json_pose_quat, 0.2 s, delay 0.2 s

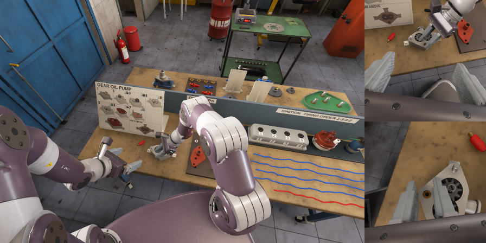R 454 -23 68, 6 65 -76, 100 -9 0, 26. L 359 95 283, 45 -51 -73, -75 -66 -1, 94. Base. Camera 14 -22 904, 58 -18 -79, -30 -95 0
{"right": {"position": [0.454, -0.023, 0.068], "rotation": [0.233, -0.694, -0.632, -0.255], "gripper": 0.026}, "left": {"position": [0.359, 0.095, 0.283], "rotation": [0.148, 0.847, -0.386, 0.335], "gripper": 0.094}, "base": [0.000, 0.000, 0.000]}

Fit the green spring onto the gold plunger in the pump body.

{"right": {"position": [0.420, -0.075, 0.100], "rotation": [0.198, -0.765, -0.544, -0.283], "gripper": 0.030}, "left": {"position": [0.357, 0.095, 0.283], "rotation": [0.147, 0.847, -0.386, 0.335]}}
